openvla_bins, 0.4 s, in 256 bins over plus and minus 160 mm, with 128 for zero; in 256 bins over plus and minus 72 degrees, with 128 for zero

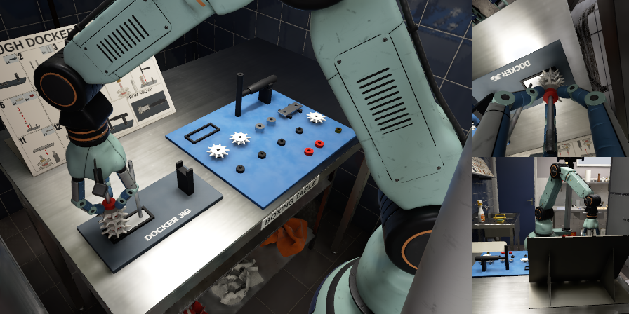R -233 81 649, -4 76 65, -99 -13 9, 22, tips 0 -19 146, 17 10 145, -16 9 146. Base. Camera 598, 4 -76 -65

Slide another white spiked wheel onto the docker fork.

132 85 94 128 128 128 96 128 116 129 139 133 129 117 134 129 128 128 128
